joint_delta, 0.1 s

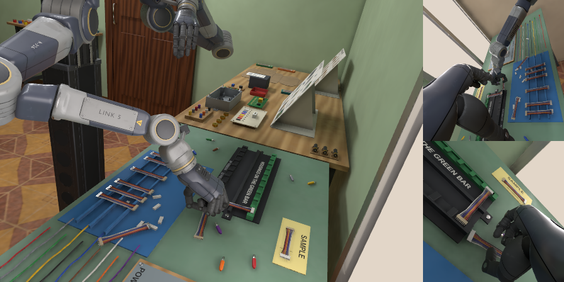R joints 72 71 -114 101 39 -40 44, 484 -262 18, 1 1 -100, 99 16 2, 9, tips 18 30 107, 18 64 108, 7 44 74, -10 40 66, -21 39 59. L joints 47 75 -42 144 96 -83 27, 249 39 319, 10 -24 -97, -37 89 -26, 96, tips 15 12 123, 21 -106 124, 4 -106 125, -13 -107 122, -28 -104 102. Torso joints 581. Base. Camera 633 -815 490, -24 87 -44, 94 33 12

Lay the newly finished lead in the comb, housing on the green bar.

R499487500501481492509500t500500500i500499499m500500500r500500500l500500500 B500500500
